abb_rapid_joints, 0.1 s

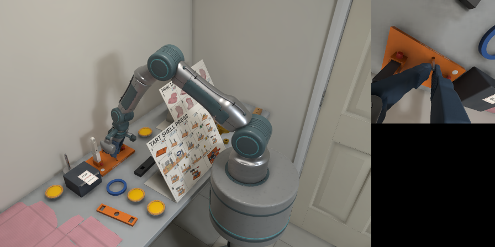R joints 8 52 96 21 17 -23, 672 -69 60, 28 6 -96, 6 99 8, 6. Torso joints 310. Base. Camera -8 939 1119, 24 -76 -60, -96 -30 0
MoveAbsJ [8.4,51.6,96.4,20.5,17.3,-23.2], vmax, fine, tool0;
g_MoveTo 6.1;
Set_torso [309.6];
Set_base [0.0,0.0,0.0];

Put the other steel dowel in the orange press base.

MoveAbsJ [7.5,51.7,96.5,13.5,16.4,-16.3], vmax, fine, tool0;
g_MoveTo 6.0;
